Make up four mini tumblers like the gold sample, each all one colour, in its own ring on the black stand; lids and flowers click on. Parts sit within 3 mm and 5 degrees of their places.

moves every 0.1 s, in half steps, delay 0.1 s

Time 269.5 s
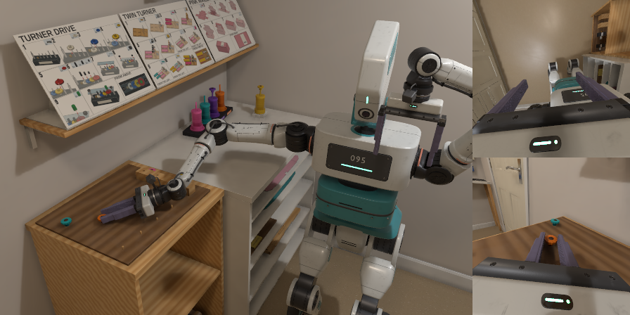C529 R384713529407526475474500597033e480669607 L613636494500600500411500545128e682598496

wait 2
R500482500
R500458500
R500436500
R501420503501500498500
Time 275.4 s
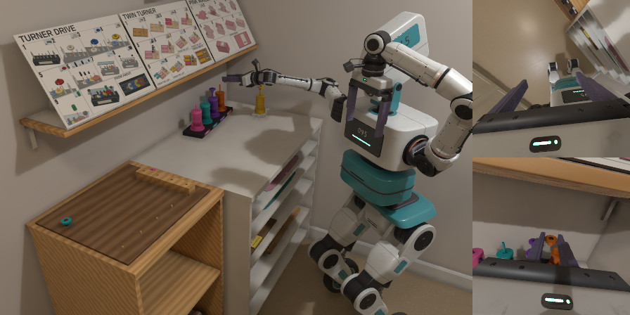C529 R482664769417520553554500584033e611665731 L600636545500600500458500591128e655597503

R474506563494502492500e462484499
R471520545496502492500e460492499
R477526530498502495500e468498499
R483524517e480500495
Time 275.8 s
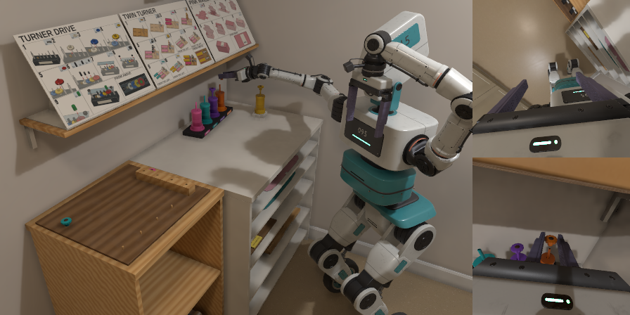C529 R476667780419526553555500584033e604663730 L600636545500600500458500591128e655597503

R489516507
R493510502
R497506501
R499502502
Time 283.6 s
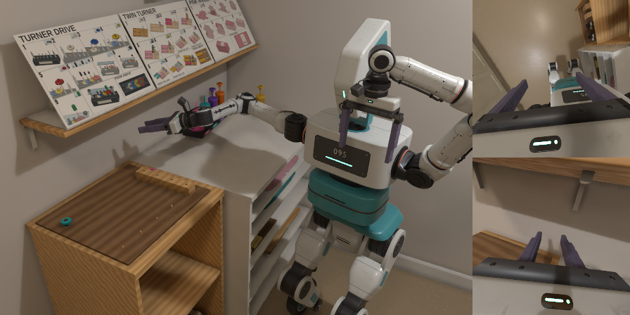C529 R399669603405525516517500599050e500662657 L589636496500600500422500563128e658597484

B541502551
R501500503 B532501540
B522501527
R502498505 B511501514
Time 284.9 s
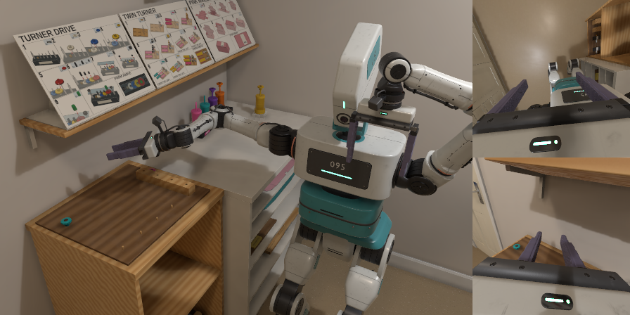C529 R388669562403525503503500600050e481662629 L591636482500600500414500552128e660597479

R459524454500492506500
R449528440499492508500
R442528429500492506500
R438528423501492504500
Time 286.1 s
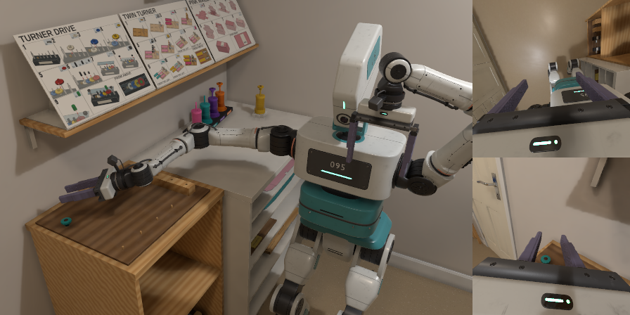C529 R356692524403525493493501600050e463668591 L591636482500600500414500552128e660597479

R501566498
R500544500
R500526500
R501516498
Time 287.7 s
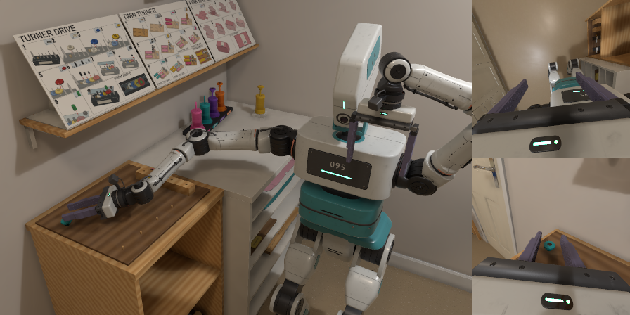C529 R356706524404526492492500600050e463671589 L591636482500600500414500552128e660597479

R488520498
R488528498
R489528500
R494522500
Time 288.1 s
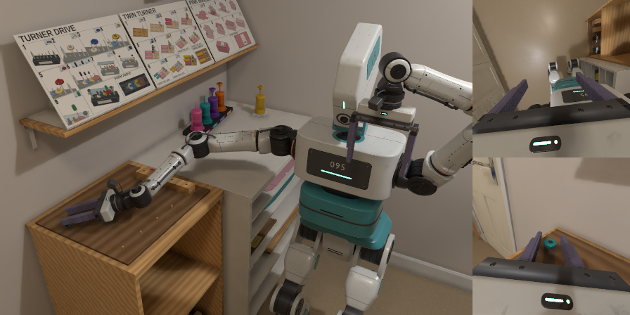C529 R353711524404526492492500600050e463673586 L591636482500600500414500552128e660597479

R498516499
hold
hold
R500500500500500500472
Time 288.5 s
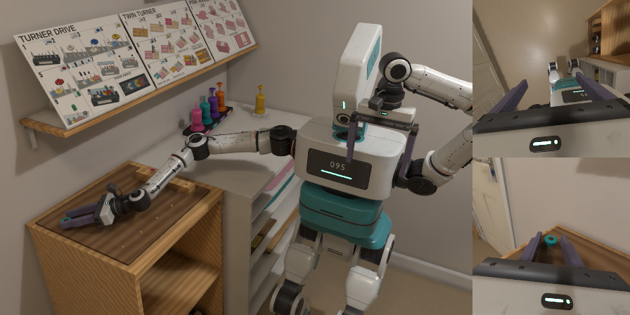C529 R353713524404526492492500600050e463674585 L591636482500600500414500552128e660597479

hold
hold
hold
hold
hold
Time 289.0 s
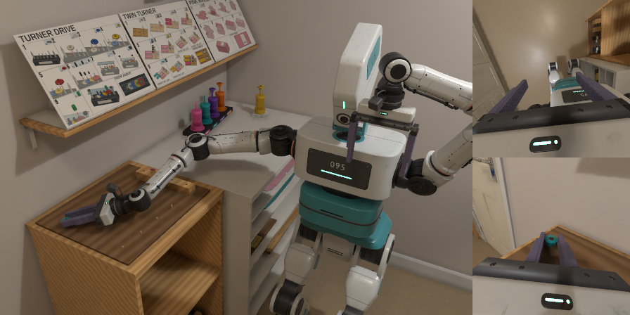C529 R353713524404526492492500600033e463674585 L591636482500600500414500552128e660597479

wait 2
R500482500
R500464500
R503446503
R506436506500502500500
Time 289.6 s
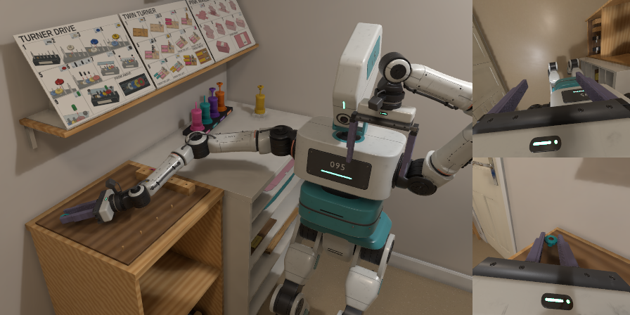C529 R353706524404526492492500600033e463671587 L591636482500600500414500552128e660597479

R516434510500504500500
R526442516500506500500
R544456526500510500500
R559468538500512500500
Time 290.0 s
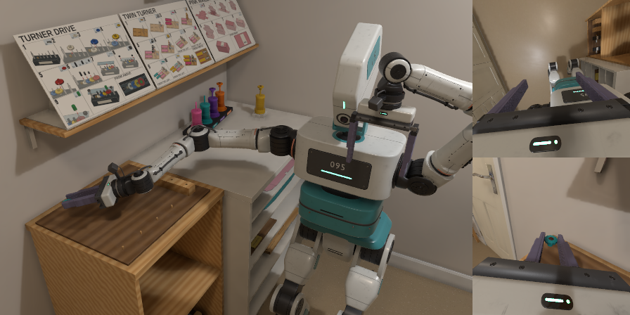C529 R360694528404526497497500600033e464668594 L591636482500600500414500552128e660597479

R571480544500514500500
R577488546500516500500
R573492545500516500500
R563496539500514500500
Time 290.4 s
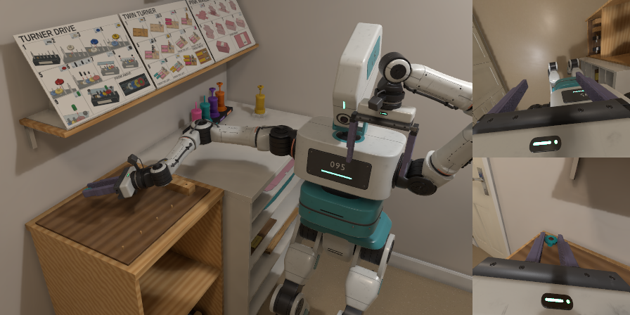C529 R376690538404526507507500600033e466666604 L591636482500600500414500552128e660597479

R547500529500510500500
R533500520500508500500
R517500512
R505502504
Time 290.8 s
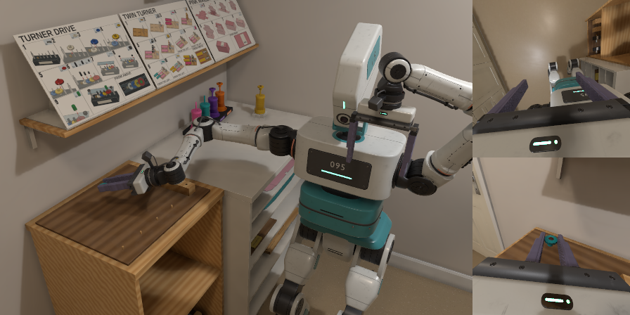C529 R384689542404526512512500599033e467665607 L591636482500600500414500552128e660597479

hold
hold
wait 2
B499500497
B499500488
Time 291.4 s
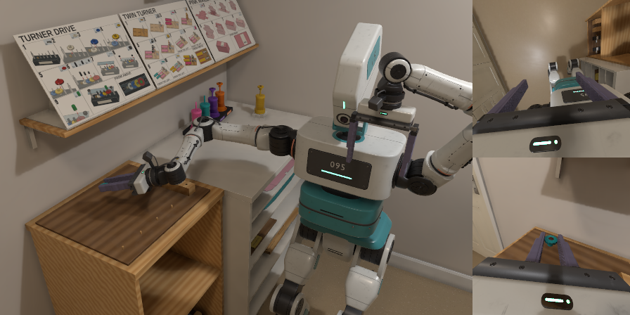C529 R384690542404526512513500599033e467665607 L591636482500600500414500552128e660597479

B498500476
R499500504 B497500464
B497500454
L499500502 B496500444
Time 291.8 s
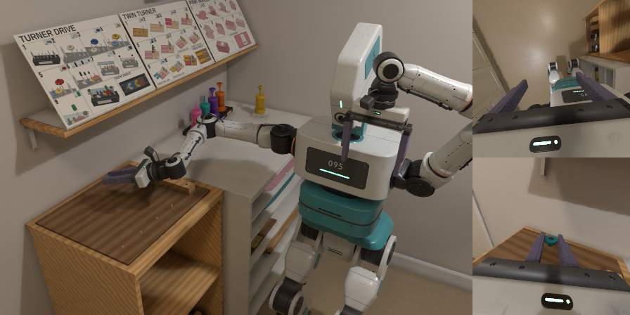C529 R384690558405526519520500598033e472665616 L586636483500600500418500557128e655598475

R500500500 B495500436
R499500502 L497500501 B495501431
R499500502 B495501427
R500500500 B494500425
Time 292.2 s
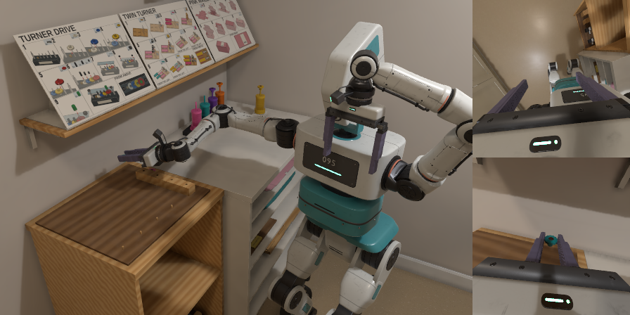C529 R390690607412526539540500592033e492665648 L571636490500600500433500574128e634597466

B494500426
R502500501500502500500 B495500429
R501500498 B495501434
B496501441
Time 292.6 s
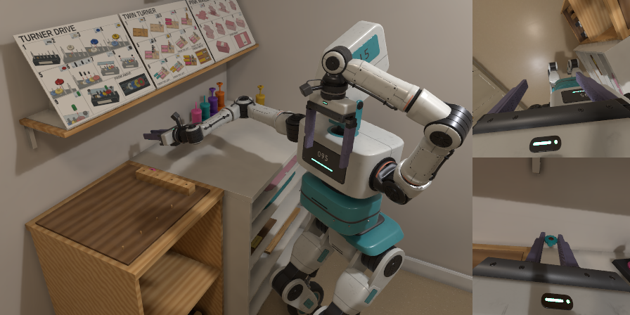C529 R408690655423526558560500580033e516665671 L558636499500600500451500587128e614597462

B496500449
B497500459
R499500497 B498500471
L501500498 B499500483
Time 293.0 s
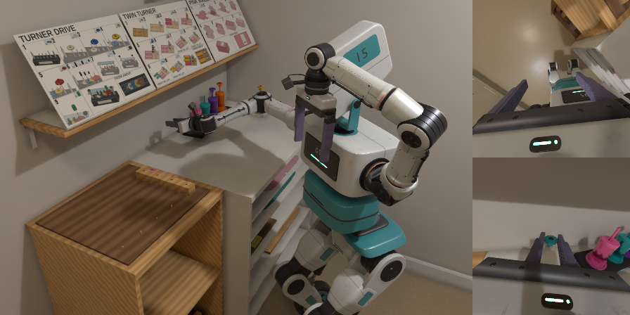C529 R425690683432526569571500570033e532665682 L551636507500600500464500593128e602597462

R498498495 L501500496
hold
hold
R499500502
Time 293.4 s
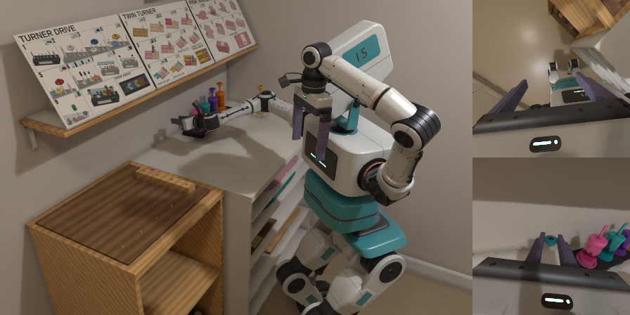C529 R427690685434526570573500569033e532666682 L550636508500600500466500594128e602598462

R499500502500498500500
hold
hold
hold
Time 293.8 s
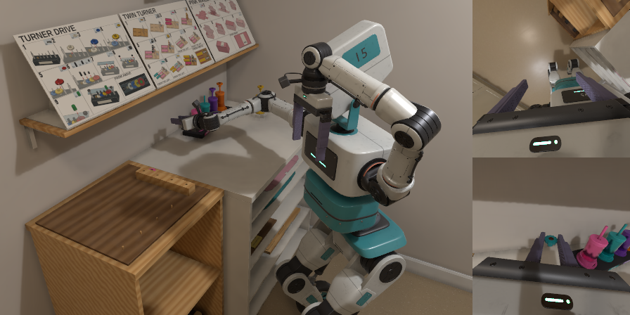C529 R427690685433526570572500569033e533665682 L550636508500600500466500594128e602598462

R509488512
R519474526
R526460541500498500500
R535450552
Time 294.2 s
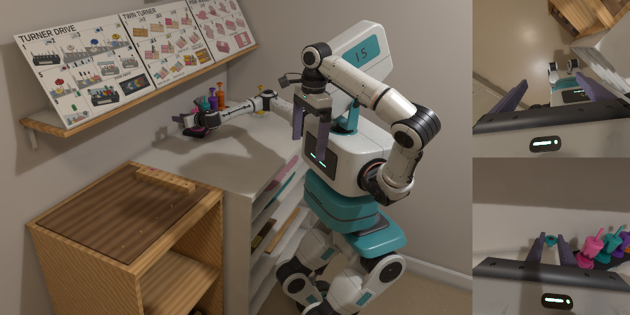C529 R429687688433526570572500569033e536665684 L550636508500600500466500594128e602598462

R540442561498498499500
R546438567498498499500
R550442569500496500500
R551448571
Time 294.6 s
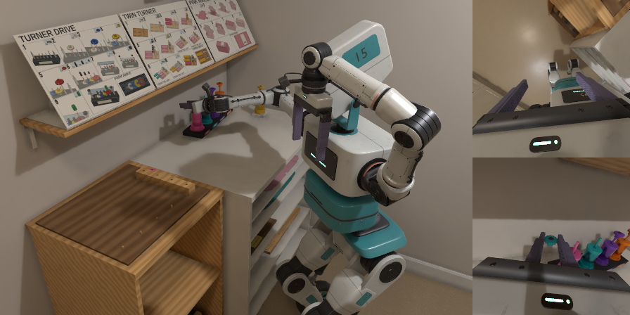C529 R439673703432527568571500571033e555661691 L550636508500600500466500594128e602598462

R554456576500498500500e576502512
R555466579501498498500e580502507
R554478583500498500500e573500503
R550488581502498501500
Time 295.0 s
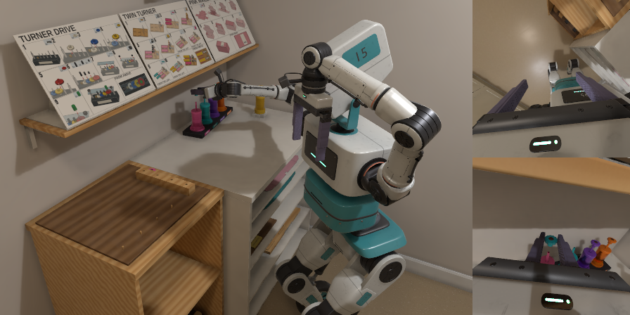C529 R451664720430527567569500572033e572661693 L550636508500600500466500594128e602598462

R536504572502498501500
R520520558
R504528542
R496528528
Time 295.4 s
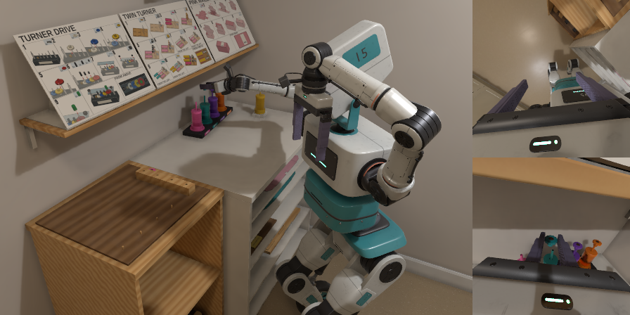C529 R458666735430526566568500573033e580660692 L550636508500600500466500594128e602598462

R495520515500500500500
R495512507
hold
hold
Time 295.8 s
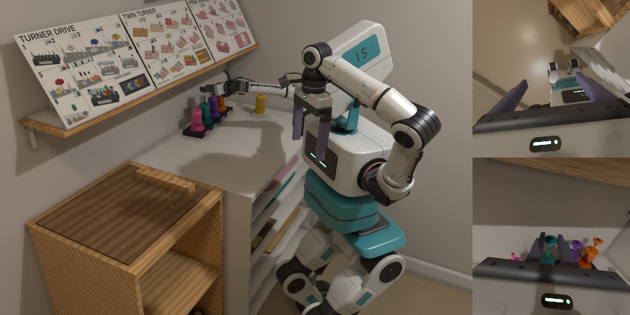C529 R457670738429526566568500573033e579661692 L550636508500600500466500594128e602598462

hold
hold
hold
R498500499
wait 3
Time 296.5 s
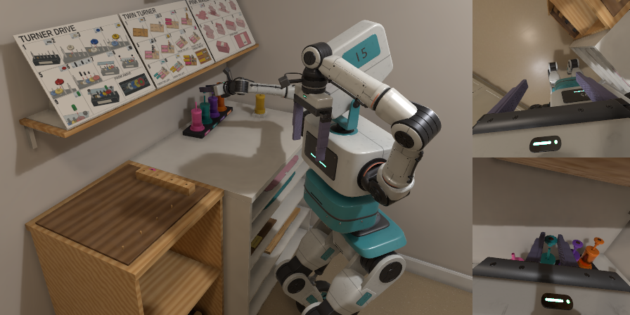C529 R456670738429526566568500573033e579661692 L550636508500600500466500594128e602598462

R500510500e502510501
R500518500
R499516502
R499512502
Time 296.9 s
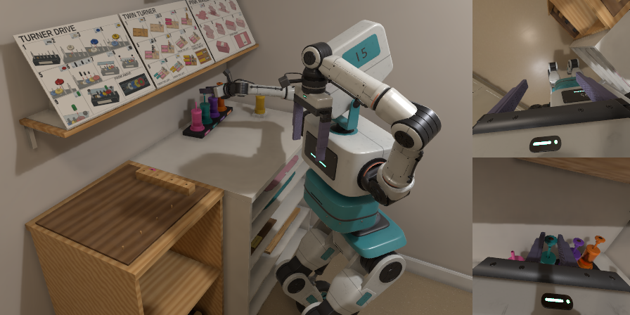C529 R456673738429526566568500573033e579662692 L550636508500600500466500594128e602597462

R500512500
R500510500
R500510500
R500510500
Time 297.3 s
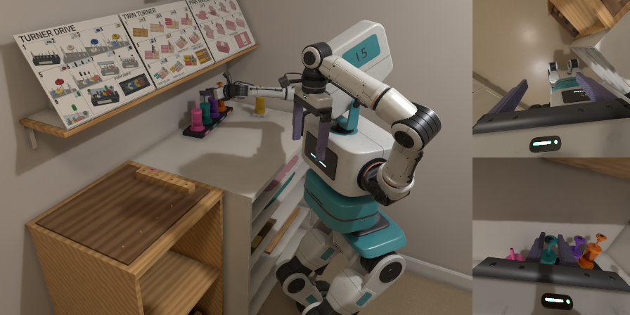C529 R456675738429526566568500573033e579662692 L550636508500600500466500594128e602597462

hold
hold
hold
R500510500
R500518500
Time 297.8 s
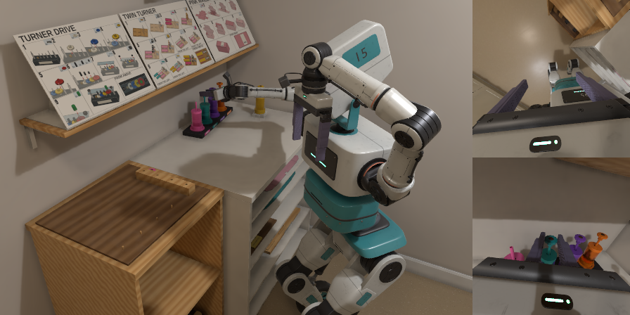C529 R456676738429526566568500573033e579662692 L550636508500600500466500594128e602597462

R500520500
R500526500
hold
hold
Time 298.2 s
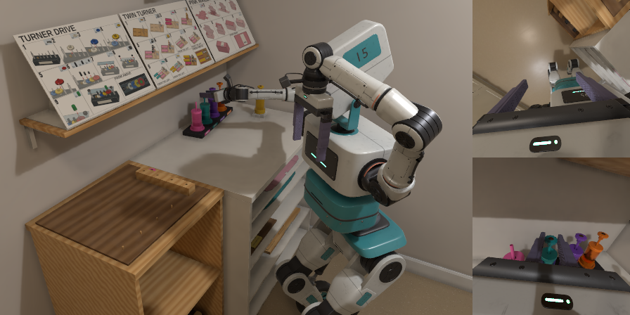C529 R456677737429523566568500573033e579663692 L550636507500600500466500594128e602597462

R499518504495500496500
R499512504
R499506502
R500500500
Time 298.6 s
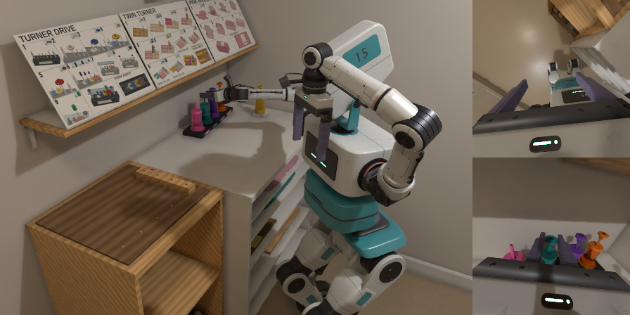C529 R456677738429524566568500573033e579662692 L550636508500600500466500594128e602598462

hold
hold
hold
R500500500500500500517
hold
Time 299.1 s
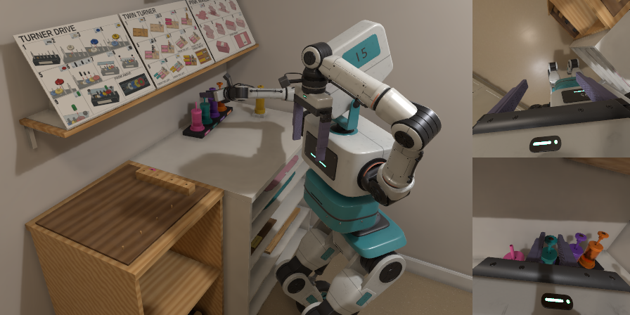C529 R456677738429526566568500573033e579662692 L550636508500600500466500594128e602597462

hold
hold
hold
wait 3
R506484496e504504499
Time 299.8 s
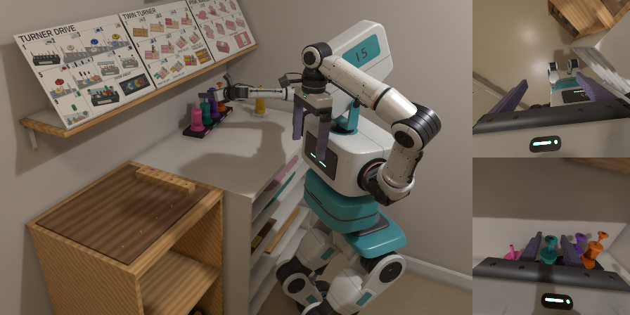C529 R456677738429526566568500573050e579662692 L550636508500600500466500594128e602597462

R512464489e511500498
R518446479e518492498
R523440472500498500500e516494497
R521454463
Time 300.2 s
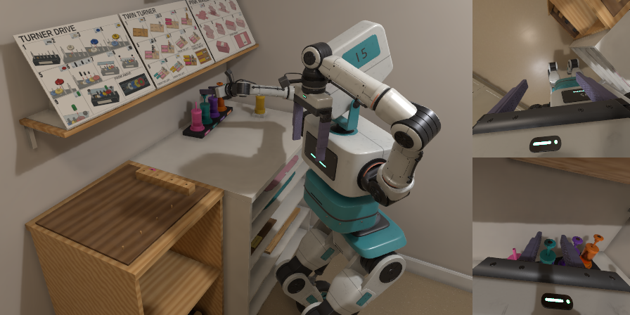C529 R459668734429526565568500574050e582661692 L550635508500600500466500594128e602597462

R517480457501496498500
R511508445499492497500
R510532436498492499500
R506554428498490499500e520512497
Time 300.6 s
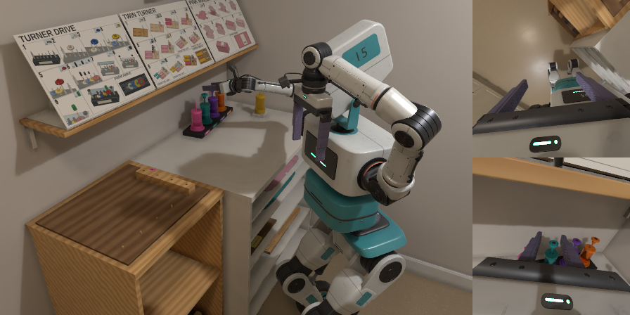C529 R463666723426527562565500576050e587661691 L550636508500600500466500594128e602597462

R504568423500488500500e516516497
R502574422500488500500e511514500
R503574425498488499500e504514499 Le498498499
R501572430499490497500e498514499
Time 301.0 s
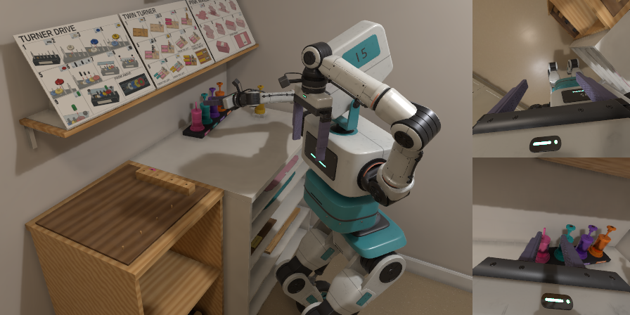C529 R464681706421527556558500581050e589664690 L550635508500600500466500594128e602598462

R500564439499490497500e493510502 Le499502502
R500550453499492497500
R501534468498496499500
R502518484498498499500
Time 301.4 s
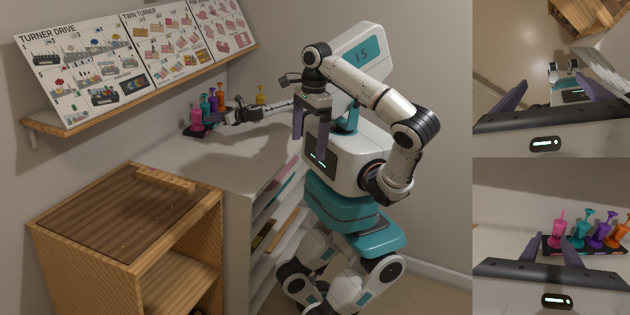C529 R465693694418528551553500585050e588666691 L550636508500600500466500594128e602598462

R500504494
hold
hold
hold
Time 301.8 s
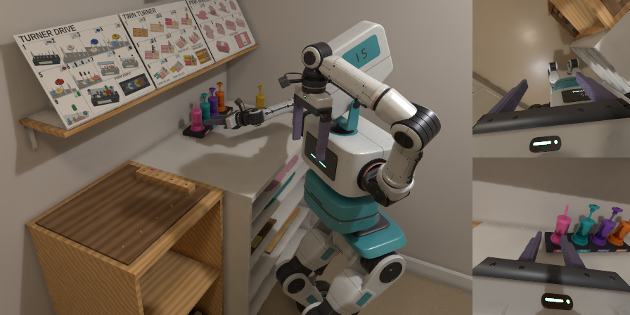C529 R465694693418528550552500585050e587666691 L550636508500600500466500594128e602598462

R494498498499498502500
R482488490500494506500
R466474477499488515500
R451458466499480521500
R439448451498474525500
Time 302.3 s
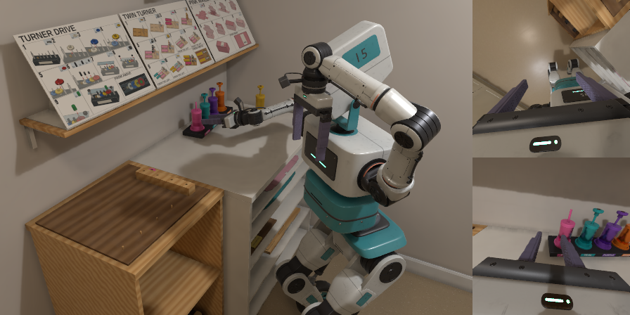C529 R459690689413522544546505589050e585667691 L550636508500600500466500594128e602598462

R430438433496468528500e468502506
R428434415496460528500e465504504
R432434398499452527500e461504503
R439438383500446523500e457506502
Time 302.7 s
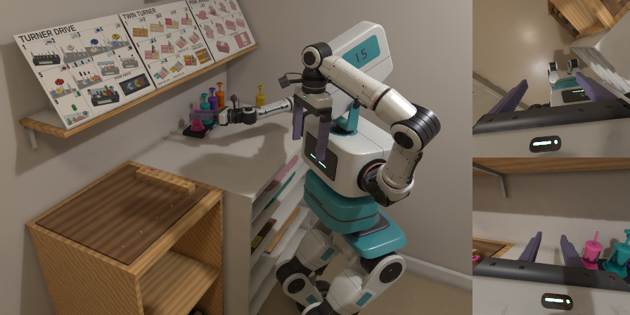C529 R444676673402503519519514597050e577668692 L550635508500600500466500594128e602598462

R448452371502442518500e454504503
R461468365505440510500e448506498
R475492366509442499500e450506497
R487512375514446490500e450496497
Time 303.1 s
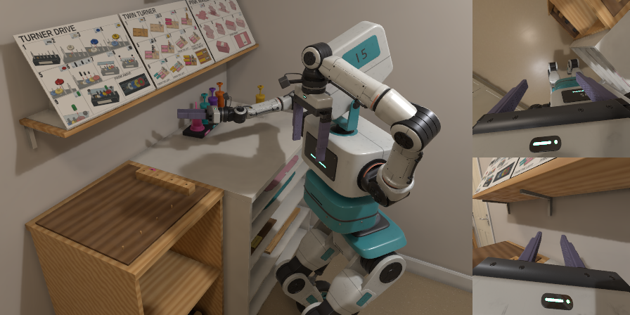C529 R433667645403493475474512596050e566668692 L550635508500600500466500594128e602597462

R492538391519450481500e449498495
R495556413524458474500e450500493
R499568438525468471500e452494492
R501572462528476468500e457490491
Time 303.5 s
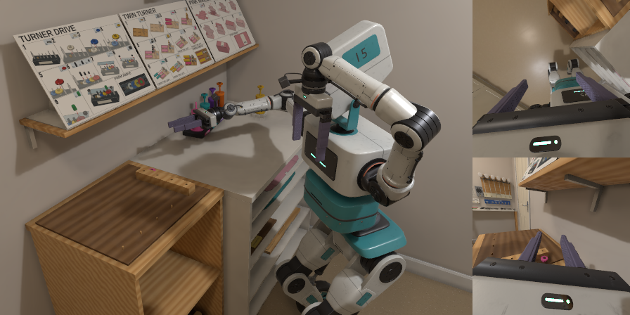C529 R432675624416510446446505584050e557668691 L550636508500600500466500594128e602598462

R499574485528484468500e459490490
R499568504528492469500e463490489
R497560516527498471500e467490491
R496548522523502476500
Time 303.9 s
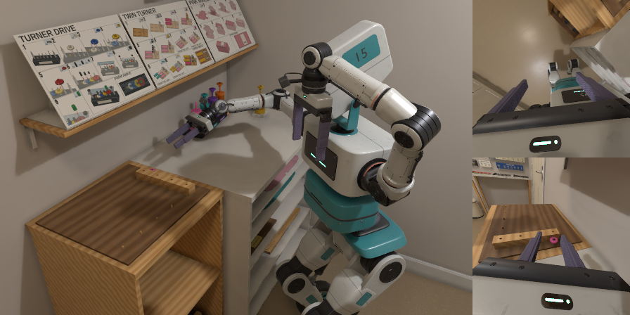C529 R432692620431544442436502577050e546665689 L550636508500600500466500594128e602598462

R496536522519504481500
R497524520514506486500
R498514512507504492500
R500504506
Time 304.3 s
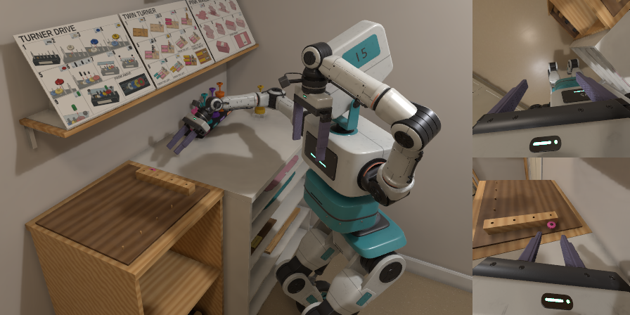C529 R431699625436559451439501579050e543664687 L550636508500600500466500594128e602598462

hold
R500500500
hold
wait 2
R500480500502500501496
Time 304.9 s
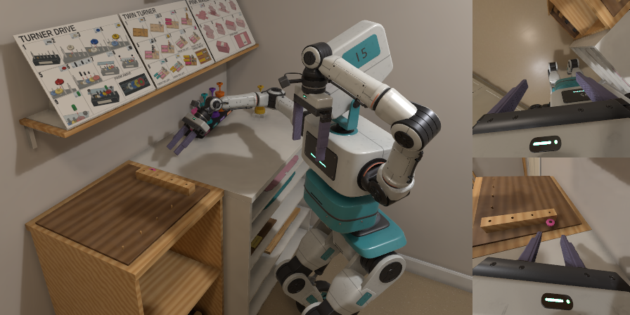C529 R431700625437560451439500579050e543664687 L550636508500600500466500594128e602598462

R500458500
R501438498
R501422496497500501500
R507414492496496505500
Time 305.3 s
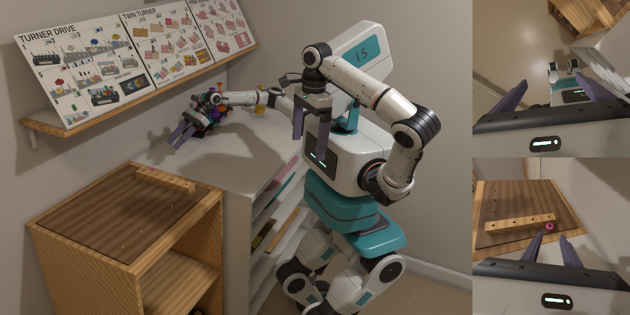C529 R431691625436560451439500579046e542663687 L550636508500600500466500594128e602598462

R511416487493492508500
R514436484492488510500
R513462481492486510500
R508482484493486508500
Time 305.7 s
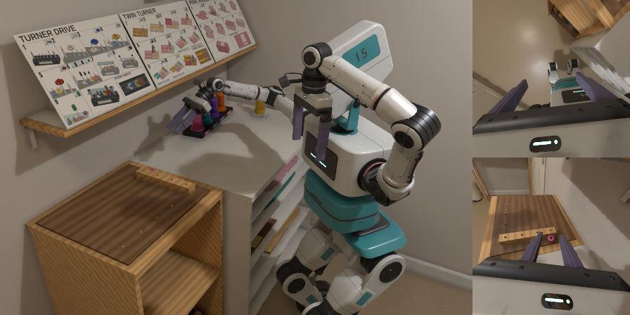C529 R434673622436553444434499575046e542663687 L550636508500600500466500594128e602598462

R500498487494486506500
R484520479494486504500
R468538470494486504500
R458556468494484506500
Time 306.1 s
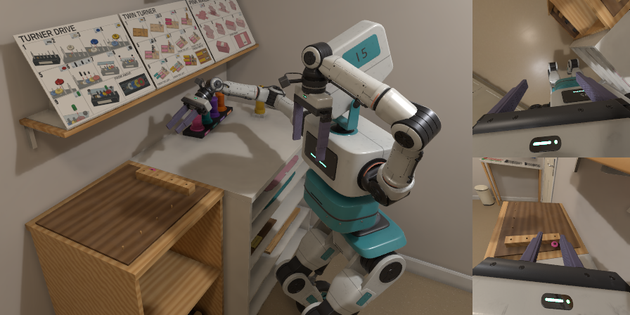C529 R432675617441548435426500567046e539662686 L550636508500600500466500594128e602598462

R450570474491482507500
R444578485491482507500e444494467
R442578490491482507500e434500458
R448572490491484507500e435512456
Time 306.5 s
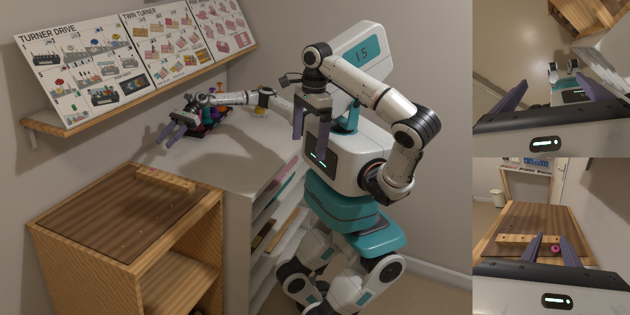C529 R420690613449541424417500556046e526661679 L550635508500600500466500594128e602597462

R460566488494488506500
R474550489494494504500
R486536491497498501500
R493522495
